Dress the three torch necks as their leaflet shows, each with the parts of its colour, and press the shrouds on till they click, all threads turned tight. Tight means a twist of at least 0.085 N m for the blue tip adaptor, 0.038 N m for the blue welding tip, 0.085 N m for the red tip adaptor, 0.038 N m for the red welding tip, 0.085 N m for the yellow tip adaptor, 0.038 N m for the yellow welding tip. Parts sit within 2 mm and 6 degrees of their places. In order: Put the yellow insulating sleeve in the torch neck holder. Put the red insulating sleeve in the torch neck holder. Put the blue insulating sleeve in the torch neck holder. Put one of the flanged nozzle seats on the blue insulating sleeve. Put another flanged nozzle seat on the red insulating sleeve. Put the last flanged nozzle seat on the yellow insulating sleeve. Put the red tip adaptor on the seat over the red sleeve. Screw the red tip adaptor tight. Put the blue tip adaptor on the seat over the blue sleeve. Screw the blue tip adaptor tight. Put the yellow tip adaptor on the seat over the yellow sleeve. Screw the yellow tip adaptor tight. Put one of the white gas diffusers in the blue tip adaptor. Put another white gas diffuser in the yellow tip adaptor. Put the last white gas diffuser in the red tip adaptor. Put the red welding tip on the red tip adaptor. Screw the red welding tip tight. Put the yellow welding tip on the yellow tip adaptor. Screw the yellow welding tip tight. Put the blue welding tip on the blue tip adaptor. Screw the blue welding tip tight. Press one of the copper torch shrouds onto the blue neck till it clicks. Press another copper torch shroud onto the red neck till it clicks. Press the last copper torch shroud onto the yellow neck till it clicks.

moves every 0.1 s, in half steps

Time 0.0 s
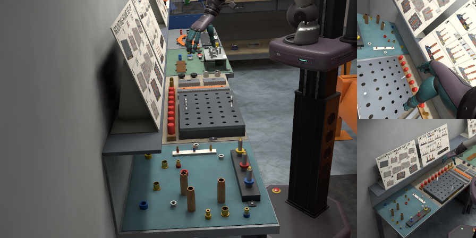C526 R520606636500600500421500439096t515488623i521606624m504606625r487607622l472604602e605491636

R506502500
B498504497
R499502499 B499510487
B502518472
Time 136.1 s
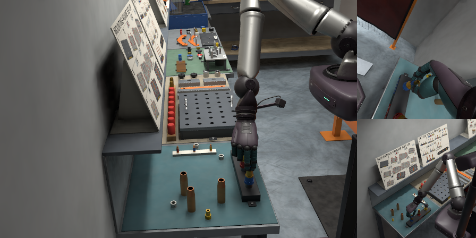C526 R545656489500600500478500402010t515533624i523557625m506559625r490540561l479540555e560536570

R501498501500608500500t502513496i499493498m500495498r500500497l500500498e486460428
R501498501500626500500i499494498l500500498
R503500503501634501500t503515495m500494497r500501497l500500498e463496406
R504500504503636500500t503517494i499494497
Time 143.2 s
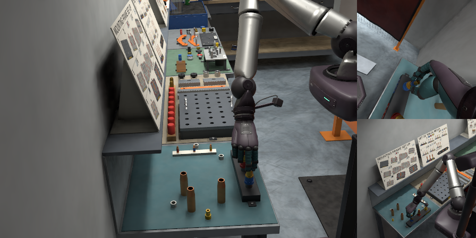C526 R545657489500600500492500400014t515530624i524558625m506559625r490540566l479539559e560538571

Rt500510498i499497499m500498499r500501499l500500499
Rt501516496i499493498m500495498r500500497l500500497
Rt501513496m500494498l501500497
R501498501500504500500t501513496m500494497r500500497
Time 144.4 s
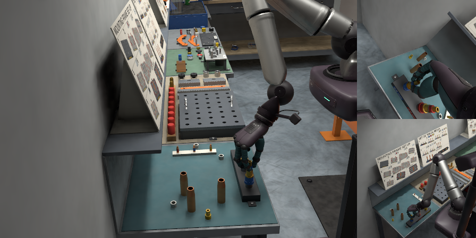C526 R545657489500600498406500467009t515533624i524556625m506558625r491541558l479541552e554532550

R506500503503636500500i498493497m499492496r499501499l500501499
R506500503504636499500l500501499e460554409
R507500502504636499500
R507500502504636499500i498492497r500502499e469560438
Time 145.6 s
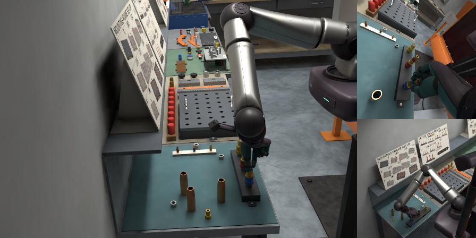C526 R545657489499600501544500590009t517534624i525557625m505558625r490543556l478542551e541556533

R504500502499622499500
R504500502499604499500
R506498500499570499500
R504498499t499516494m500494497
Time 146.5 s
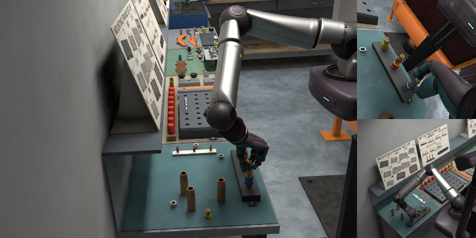C526 R545657489501600501587499550009t516533624i525556625m505558624r490543556l478542551e541560544

hold
hold
R504500499499496501500t499510497i498494498m500496498
R504500499496492501500t500502500i500499500m500499500
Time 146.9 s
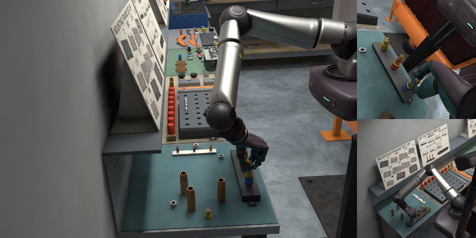C526 R545657489501600502587498549009t516533624i524556625m505558625r490543556l478542551e541560543

R504498499496490501500t500498500i500502500m500502500
R504498499496484501500t500496500i500504500m500504500
R503500500499460501500t499495500i500508500m500506500r500499501l500499501
R500500500499430501500t499495500i500508500r500500503
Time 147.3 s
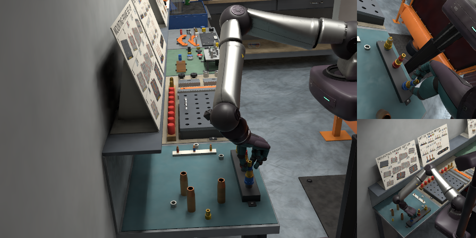C526 R545657489500600500579500561020t516528624i525563625m505563625r490542557l478541551e541559542

R500500500500398500500t499499500i499505500r500499504l501498505
R500498500500378500500r500498507l501499504
R501498499500366500500i499499500m501501500l501498504e503472448
R501498501501362501500r500499504l501498503
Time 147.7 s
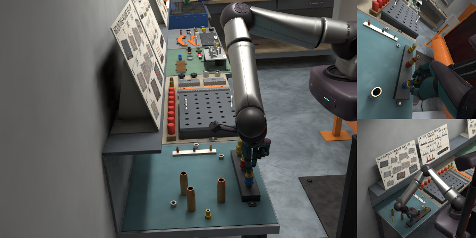C526 R545657488501600500522500598023t515528624i524566625m506565625r490540563l479539556e541556533

R501498501501360501500r500500502l500499503
R504498502501360501500r500500502l500500502
R504498502500360500500e514454500
R504498502500362500500l500501501
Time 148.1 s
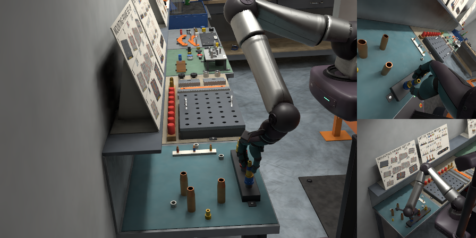C526 R545657488500600500444500583022t515528624i524565625m506565625r490540566l479539558e543548529

R504498504500362500500
R506498503499362501500e524444546
R506498503499362501500
R506498503497362500500e535446583
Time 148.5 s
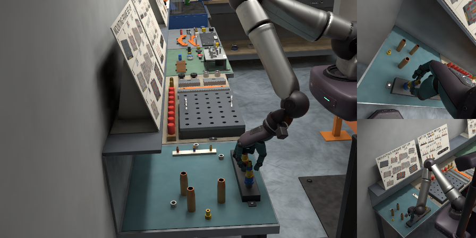C526 R545657488500600500402500518022t515528624i524565625m506565625r490540566l478539559e546540535

R503498506499362499500
R503498506499362499500
R501498507500374500500e546466600
R501500507499392501500
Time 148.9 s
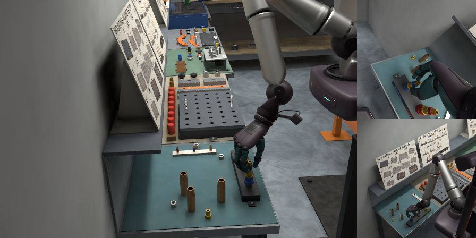C526 R545657488500600500413500451022t515528624i524565625m506565625r490540566l478539559e554531549

R500500508499428501500
hold
hold
hold
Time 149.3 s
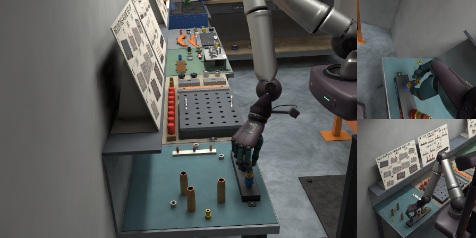C526 R545657489499600500433500426022t515528624i524565625m506565625r490540566l478539559e557530558

hold
hold
Rt500505500i500495500m500496500
hold
Rt500505500i500495500m500496500
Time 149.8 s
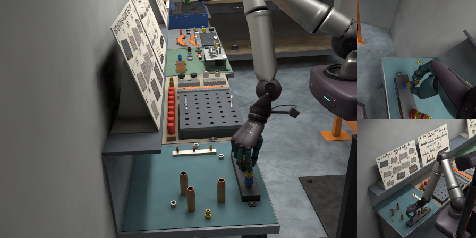C526 R545657489500600500432500426015t515532625i524561626m506562625r490540566l478539559e557531558

Rt500505500i500494500m500496500
Rt500499500i500494500m500496501
Ri500499499m500496500
Rt500507498i499497498m500499499
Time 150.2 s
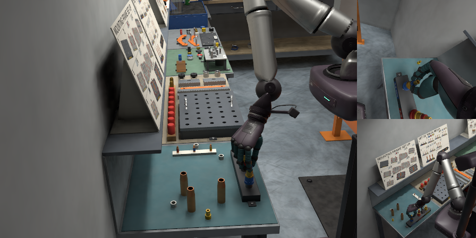C526 R545657489500600500432500426013t515531625i524559626m507559626r490540566l478539559e557531558

Rt501517495i498494497m499496497r500500498l501500498
Rt502523492i498490497m499493496r500500497
Rt501518494i499491497m499494497l501500497
R500498500500516500500t501516495r500500497
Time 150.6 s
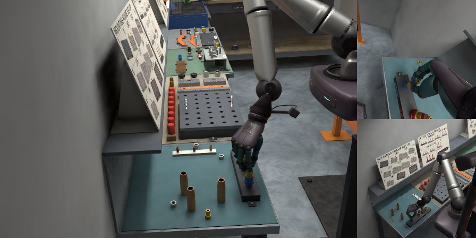C526 R545657489500600500432500427010t515534624i524558625m506559625r490540563l479539557e557531558

R500498500500546500500i498491497m500494497r500500497l500500498
R501498499500582500500t501517494m500493497l500500498
R503498500500610500500t502520493i497490497r500500497l500501498e461522416
R504498502500628500500t504522492m500492497l500501498
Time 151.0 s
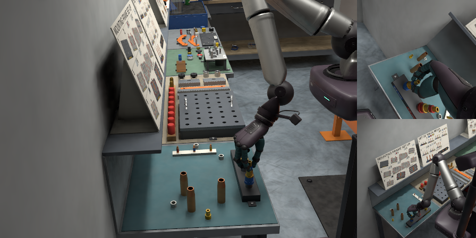C526 R545657489500600499410500456009t514534624i524557625m506558624r490540560l479540554e553532550

R506500503503636500500t504524491i498490496m500492496r500501497l500501498e456550404
R506500503503640500500t505523491l500501498
R506500500503640500500r500501498l500501498
R506498500503640500500e469560436
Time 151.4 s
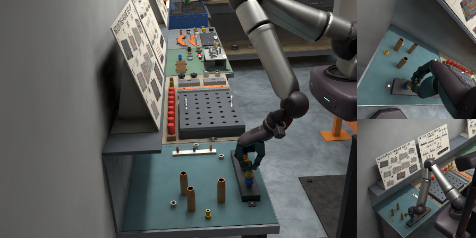C526 R545657489500600499406500533009t514534624i524557625m506559624r490541557l478541552e546540535

R506498500501640499500
R506498500501640499500i497489496m500491496r499501499
R506498500501640499500
R506498500501640499500e484554504
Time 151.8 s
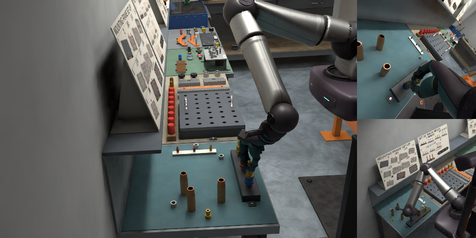C526 R545657488499600500468500595009t515535624i524558626m506559625r490542556l478541551e542549529

R504500502499638499500
R503498503499626499500
R503498503499602499500t503521492i497487495r500501499
R504498502499578499500
